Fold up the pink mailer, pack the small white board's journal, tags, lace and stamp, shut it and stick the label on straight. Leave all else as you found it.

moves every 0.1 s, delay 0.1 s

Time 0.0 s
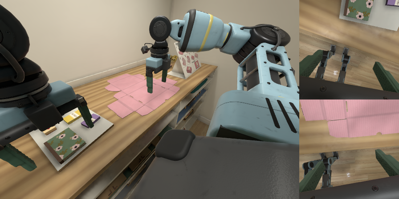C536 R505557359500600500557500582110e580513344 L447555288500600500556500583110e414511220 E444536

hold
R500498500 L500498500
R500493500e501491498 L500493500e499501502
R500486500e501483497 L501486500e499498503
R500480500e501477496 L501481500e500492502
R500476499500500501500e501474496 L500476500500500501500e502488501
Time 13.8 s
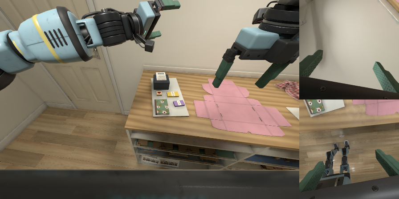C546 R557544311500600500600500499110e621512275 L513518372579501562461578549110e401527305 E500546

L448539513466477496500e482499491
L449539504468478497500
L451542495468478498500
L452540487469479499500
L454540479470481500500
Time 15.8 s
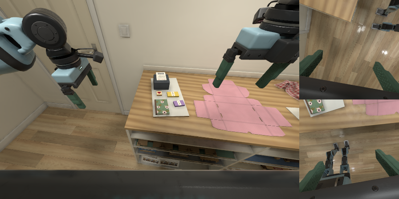C546 R557544310500600500600500499110e621512274 L438569327501600503498503400110e373528286 E500546

L497500495497499501500
hold
L500500500500500500500
hold
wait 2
B500498500
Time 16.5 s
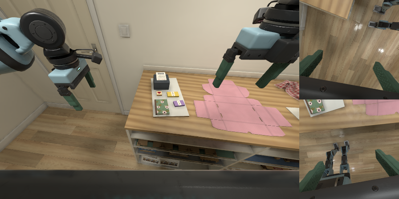C546 R557544310500600500600500499110e621512274 L437569325500600500499500400110e373528285 E500546

B501495499
B501491499
L501500501 B501489498
B501486498
B501484497
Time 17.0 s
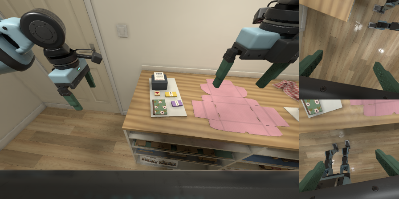C546 R557544310500600500600500499110e620512275 L437569325500600500499500400110e372528285 E500546

B502482497
B502480497
B502477497
L501500500 B502474496
B503472496
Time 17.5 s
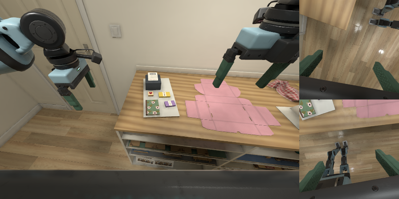C546 R557544310500600500600500499110e620512274 L437569325500600500499500400110e372528285 E500546

B503471496
B503469495
B503467495
B503466495
B503465495
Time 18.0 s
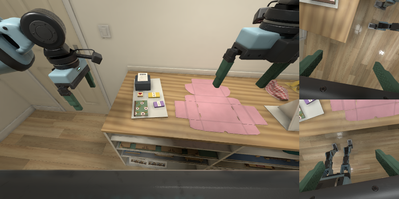C546 R557544310500600500600500499110e619512274 L437569325500600500499500400110e371528285 E500546

B504464494
B504463494
B503462494
B503461494
B504460494
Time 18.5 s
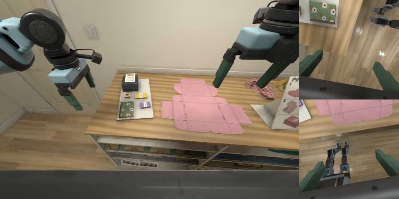C546 R557544310500600500600500499110e619512274 L437569325500600500499500400110e371528284 E500546

B504460494
B504460494
B504461494
B504461494
B503461494
